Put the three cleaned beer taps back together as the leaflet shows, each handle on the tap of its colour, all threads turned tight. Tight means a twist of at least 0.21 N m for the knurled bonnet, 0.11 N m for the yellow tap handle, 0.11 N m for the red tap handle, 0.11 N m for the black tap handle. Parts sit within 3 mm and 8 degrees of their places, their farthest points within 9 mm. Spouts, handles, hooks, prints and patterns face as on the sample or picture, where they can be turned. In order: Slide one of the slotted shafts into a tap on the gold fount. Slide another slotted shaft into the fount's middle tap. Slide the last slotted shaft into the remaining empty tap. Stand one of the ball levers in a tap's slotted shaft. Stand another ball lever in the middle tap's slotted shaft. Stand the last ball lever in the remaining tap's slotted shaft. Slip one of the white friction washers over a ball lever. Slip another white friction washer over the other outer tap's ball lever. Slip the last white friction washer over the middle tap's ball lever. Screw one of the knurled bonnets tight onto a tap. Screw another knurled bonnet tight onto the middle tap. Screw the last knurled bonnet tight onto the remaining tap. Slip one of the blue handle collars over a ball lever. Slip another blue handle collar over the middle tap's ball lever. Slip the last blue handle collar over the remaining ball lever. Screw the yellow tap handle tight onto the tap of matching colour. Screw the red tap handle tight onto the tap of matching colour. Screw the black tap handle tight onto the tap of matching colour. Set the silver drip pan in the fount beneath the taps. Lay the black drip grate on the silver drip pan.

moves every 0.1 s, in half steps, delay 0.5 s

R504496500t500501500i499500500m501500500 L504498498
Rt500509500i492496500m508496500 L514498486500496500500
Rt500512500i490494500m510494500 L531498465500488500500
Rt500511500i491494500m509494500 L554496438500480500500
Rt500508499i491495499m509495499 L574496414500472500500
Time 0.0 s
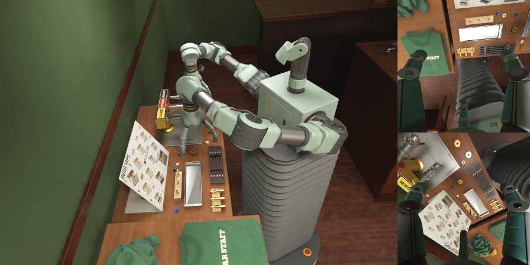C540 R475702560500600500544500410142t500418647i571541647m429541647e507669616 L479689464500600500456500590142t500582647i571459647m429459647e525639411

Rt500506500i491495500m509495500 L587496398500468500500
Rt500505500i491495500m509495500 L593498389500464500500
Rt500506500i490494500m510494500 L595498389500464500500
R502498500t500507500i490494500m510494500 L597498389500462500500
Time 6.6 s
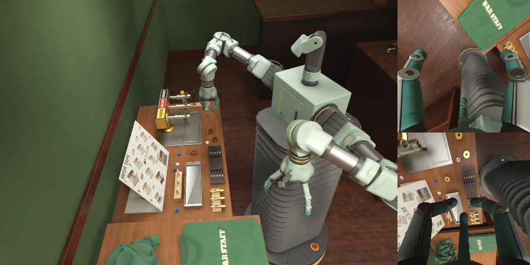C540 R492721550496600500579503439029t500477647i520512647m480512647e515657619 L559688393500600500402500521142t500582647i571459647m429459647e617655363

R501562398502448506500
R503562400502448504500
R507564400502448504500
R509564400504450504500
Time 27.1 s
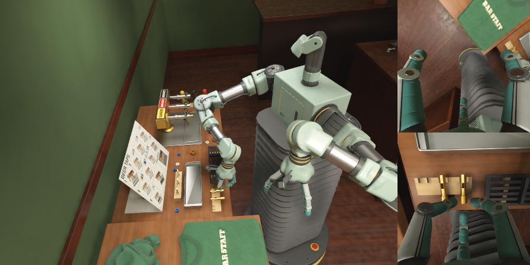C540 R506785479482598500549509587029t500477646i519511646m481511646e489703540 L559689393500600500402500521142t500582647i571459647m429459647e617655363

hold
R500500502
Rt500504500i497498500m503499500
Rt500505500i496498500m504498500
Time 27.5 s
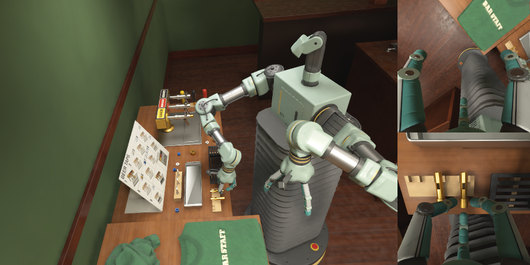C540 R506793479483598500548508587029t500477646i519511646m481511646e490708539 L559689393500600500402500521142t500582647i571459647m429459647e617655363

Ri496498500
Rt500505500i496498500m504498500
Rt500501500i500499500m504498500
Rt500503499i497498498m502498499
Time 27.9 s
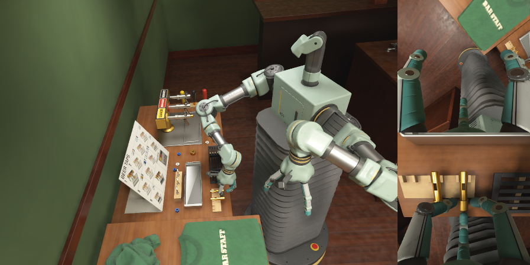C540 R506795479482598500548508587029t500477646i519511646m481511646e491710539 L559689393500600500402500521142t500582647i571459647m429459647e617655363

Rt500508496i488492494m509494495
Rt500515492i481488488m516491489
Rt500516491i480487487m517490489
Rm513493491
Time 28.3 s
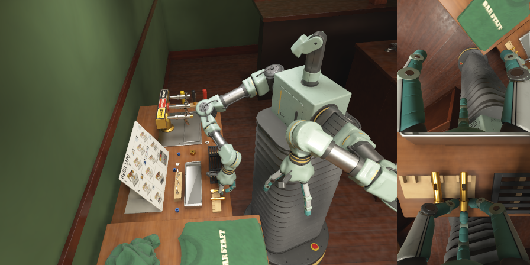C540 R506795479482598500548509587020t500482647i516510647m485509646e491710539 L559689393500600500402500521142t500582647i571459647m429459647e617655363

Rt500510495i488490492m506496496
Rm506497497
Ri488489492
hold
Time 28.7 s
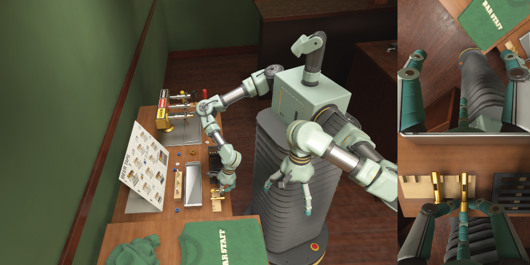C540 R506795479483598500548509587012t500484646i514510646m491505643e491710539 L559689393500600500402500521142t500582647i571459647m429459647e617655363

hold
R502480504
R500460506
R495442520
R485436540i488488492
R476442577t500511495i487487492m508496496
R467452605500498502500t500513493i485486490m510495494
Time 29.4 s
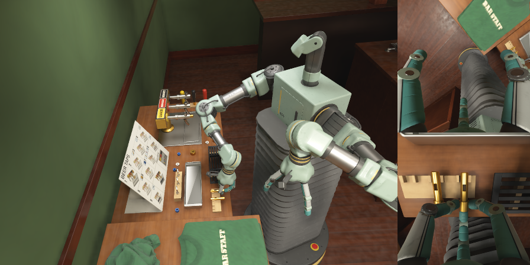C540 R506795479483598500548508587013t500484646i514510646m491505643e491710539 L559689393500600500402500521142t500582647i571459647m429459647e617655363

R461464627t500515492i483485488m512494493
R462472635500500502500t500516492
R464476639500500502500i482484487
R468480639m511494493
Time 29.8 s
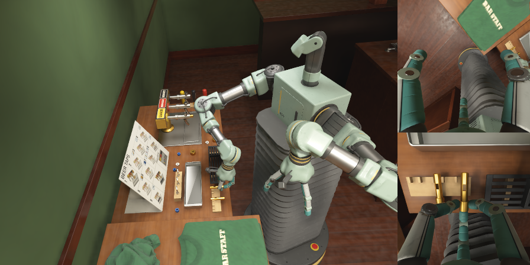C540 R505788482482598500548509587013t500484646i514510646m491505643e489705542 L559689392500600500402500521142t500582647i571459647m429459647e617655363

R468480641500500502500e532460643
R472480641500500502500e544462643
R474480643500500504500e554458641
R476478643
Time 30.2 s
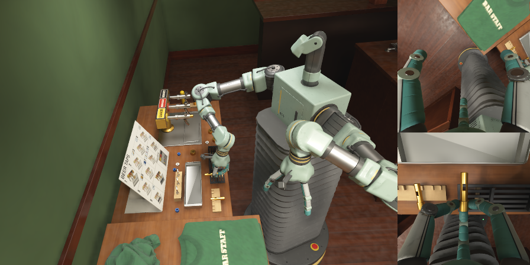C540 R499782500482598500547509588012t500484646i514509646m492505643e487698561 L559689393500600500402500521142t500582647i571459647m429459647e617655363

R478478643
R482476641i483483487
R484474640500502502500
R486472640500500504500
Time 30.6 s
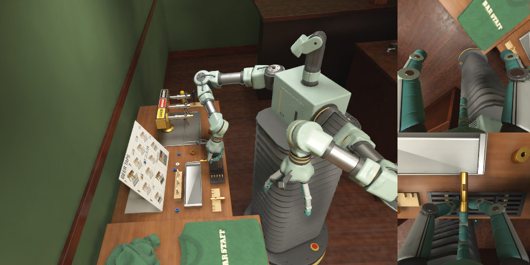C540 R493779522480598500547510588012t500484646i514509646m492505643e491692585 L559689393500600500402500521142t500582647i571459647m429459647e617655363

R488470640
R490468640
R492464640
R494462640500502504500
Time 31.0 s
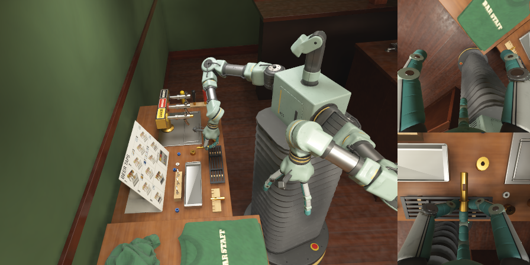C540 R488776545479598499547511588012t500484646i514509646m492505643e503686608 L559688393500600500402500521142t500582647i571459647m429459647e617655363

R496458638
R498456638i483482486m510494494e623506549
R502454636502500502500
R504452630
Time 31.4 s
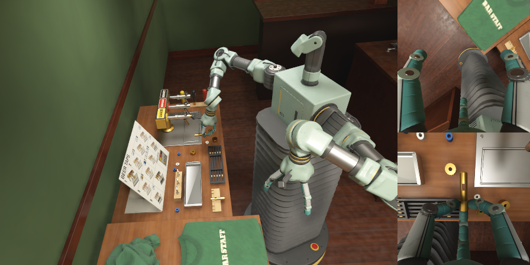C540 R485771571478597499547511588012t500484646i514509646m492505643e527682631 L559688393500600500402500521142t500582647i571459647m429459647e617655363

R503454618500498504500
R503458602t501517491i483483487m509495495
R498466578
R496474556
